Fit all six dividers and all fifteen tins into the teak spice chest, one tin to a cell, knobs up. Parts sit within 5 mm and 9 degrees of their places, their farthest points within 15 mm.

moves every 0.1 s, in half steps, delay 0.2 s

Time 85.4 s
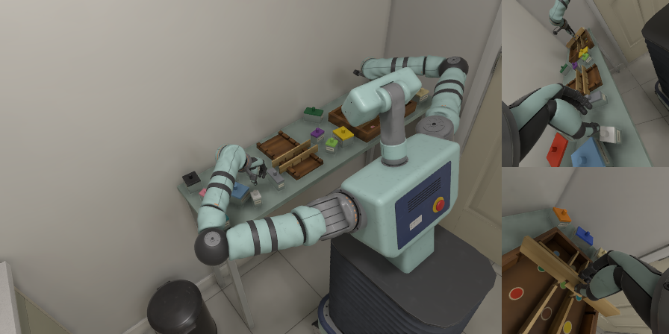C543 R619720585499600502584500554001t512531604i520544606m505545605e659664528 L483709460501600500445500416026t512480605i520441605m505442606e458675370

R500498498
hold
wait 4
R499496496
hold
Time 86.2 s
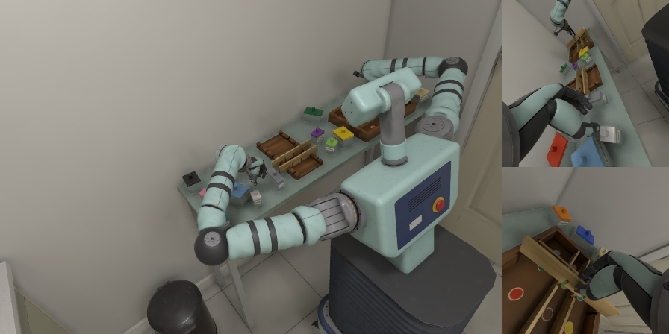C543 R619721585499600501585500553001t512531604i520544606m505545605e659664528 L483709460501600500445500416026t512480605i520441605m505442606e458675370

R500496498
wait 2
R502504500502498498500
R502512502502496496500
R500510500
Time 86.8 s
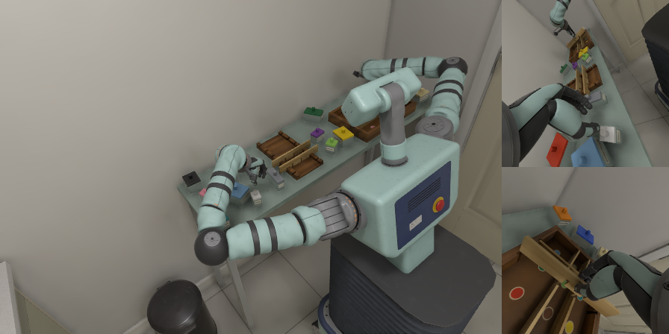C543 R618721585499600502585500553001t512531604i520544606m505545605e659664528 L483709460501600500445500416026t512480605i520441605m505442606e458675370

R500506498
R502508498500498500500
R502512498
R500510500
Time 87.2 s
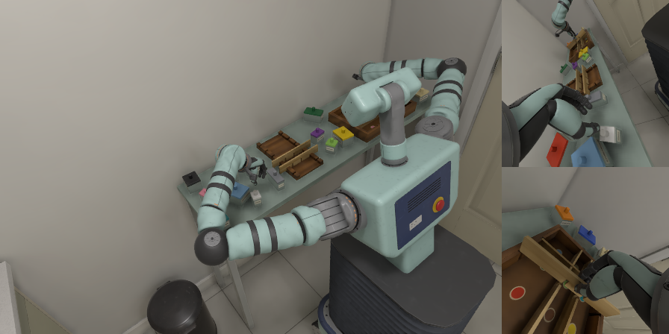C543 R618724586501600502584498555001t512531604i520544606m505545605e659665529 L483709460501600500445500416026t512480605i520441605m505442606e458675370

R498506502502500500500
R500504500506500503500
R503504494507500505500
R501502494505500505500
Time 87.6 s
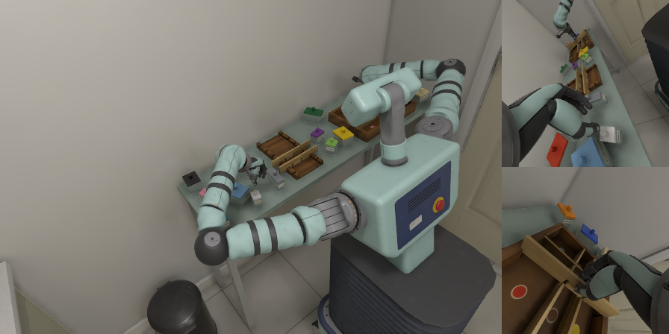C543 R618727586501600503583498555001t512531604i520544606m505545605e659666529 L483709460501600500445500416026t512480605i520441605m505442606e458675370

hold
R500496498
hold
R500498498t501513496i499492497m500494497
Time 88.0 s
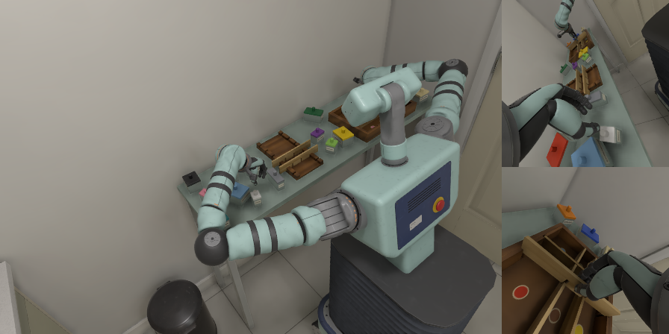C543 R618728586498600506583498555001t512531604i520544606m505545605e660666529 L483709460501600500445500416026t512480605i520441605m505442606e458675370

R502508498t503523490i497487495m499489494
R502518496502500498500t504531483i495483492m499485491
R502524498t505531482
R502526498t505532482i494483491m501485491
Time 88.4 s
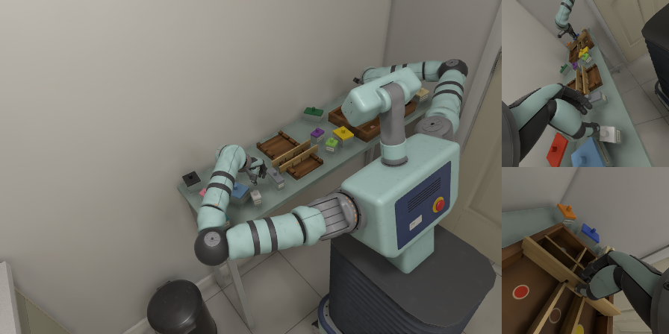C543 R619729586498600507583498555000t512532604i521543606m503545605e660667529 L483709460501600500445500416026t512480605i520441605m505442606e458675370

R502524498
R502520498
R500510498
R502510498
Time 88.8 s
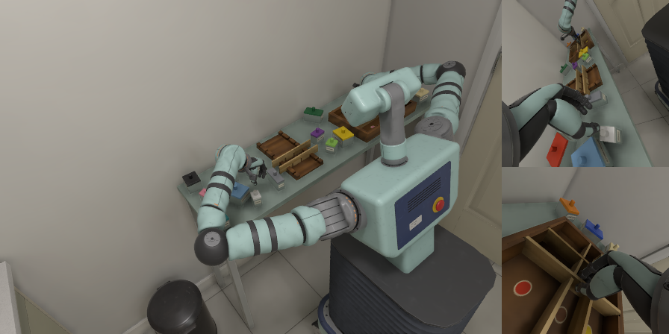C543 R619735586499600507583497555000t512532604i521543606m505544604e659669530 L483709460501600500445500416026t512480605i520441605m505442606e458675370

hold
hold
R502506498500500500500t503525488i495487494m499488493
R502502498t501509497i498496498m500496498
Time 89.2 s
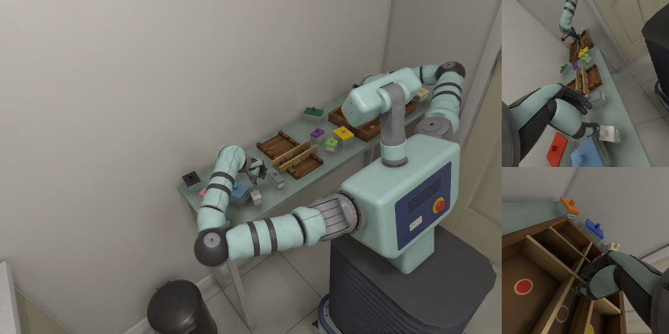C543 R619735585499600508583496555000t512532604i521543606m505544604e659669530 L482710459501600500445501416026t512480605i520441605m505442606e458676370

R502500498t500499500i501500500m500501500
R502500498t500499500i501501500m500501500
R502496498t500499500i500502500m500502500
R500488498t500499500i500502500m500502500
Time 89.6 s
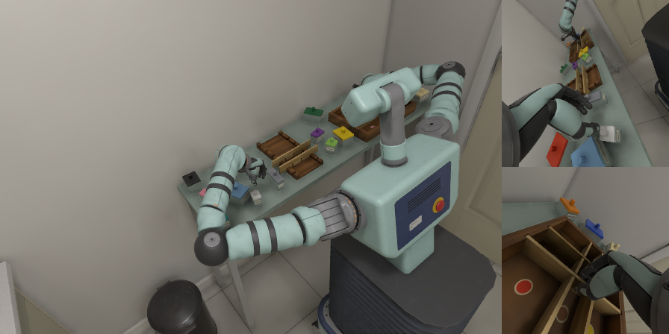C543 R619735585499600508583496555002t512530604i522544606m505545605e659669530 L482710460501600500445500416026t512480605i520441605m505442606e458675370

R500472498t500495500i500507500m500506500
R495456493500498500500t500488500i500513499m500511500
R469452474500490500500t500491500
R441458456500480500500i499508499
